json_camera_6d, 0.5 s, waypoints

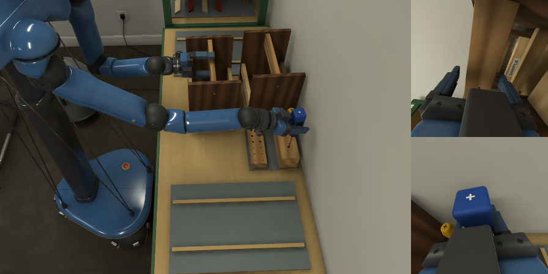R 352 -47 1352, 92 8 38, 18 79 -59, 46. L 24 -290 1486, 100 -3 2, 0 59 80, 88. Base. Camera 1278, 0 -59 -80
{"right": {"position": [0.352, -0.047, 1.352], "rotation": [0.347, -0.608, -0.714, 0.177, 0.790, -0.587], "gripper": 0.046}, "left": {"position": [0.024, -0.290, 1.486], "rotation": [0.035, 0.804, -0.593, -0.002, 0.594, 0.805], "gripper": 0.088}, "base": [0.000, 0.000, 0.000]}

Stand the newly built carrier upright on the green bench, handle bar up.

{"right": {"position": [0.351, -0.021, 1.387], "rotation": [0.348, -0.609, -0.712, 0.177, 0.789, -0.588], "gripper": 0.037}, "left": {"position": [-0.009, -0.287, 1.488], "rotation": [0.034, 0.804, -0.593, -0.003, 0.593, 0.805], "gripper": 0.088}, "base": [0.000, 0.000, 0.000]}
